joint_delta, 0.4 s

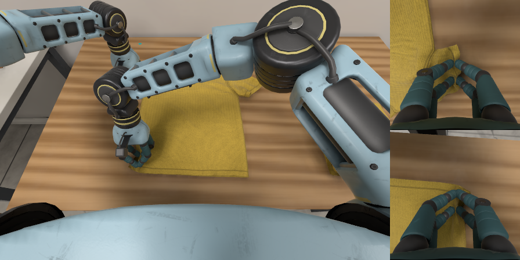R joints 100 -17 -112 77 -51 69 168, 276 160 23, -36 2 -93, -5 100 4, 0, tips 18 -2 132, 19 7 133, -19 9 132, -19 -7 131. L joints 100 32 -119 70 -74 71 121, 574 225 18, 0 0 -100, 4 100 0, 0, tips 18 6 132, 19 -9 132, -19 -7 131, -19 8 132. Torso joints 612. Base. Head 0 62. Camera 117 1 493, 47 0 -88, 0 -100 0

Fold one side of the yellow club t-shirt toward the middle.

R507511505515501497502501t500527480i500458466m500459469r500537471 L519505502526495503520501t500471480i500542468m500538470r500459468 B500500500
